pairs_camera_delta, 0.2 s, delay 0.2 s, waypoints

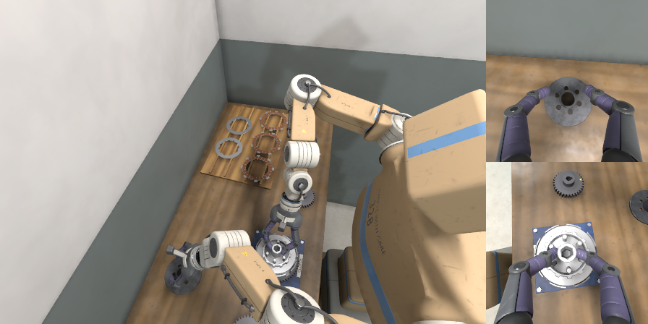R 104 260 796, -18 91 37, -91 -30 28, 23, tips 0 -20 145, 0 20 146. L -204 316 794, -60 42 68, 14 -79 60, 54, tips 0 36 146, 0 -35 147. Base. Camera 896, -5 -61 -79

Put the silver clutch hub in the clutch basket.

R: position x=+1 y=+6 z=+8 grip=-15 thumb thumb_x=+0 thumb_y=+22 thumb_z=-9 index index_x=+0 index_y=-33 index_z=-16 | L: position x=-1 y=+0 z=+0 grip=-1 thumb thumb_x=+0 thumb_y=-1 thumb_z=+0 index index_x=+0 index_y=+0 index_z=+0 | base forward=+0 left=+0 turn_left=+0.0
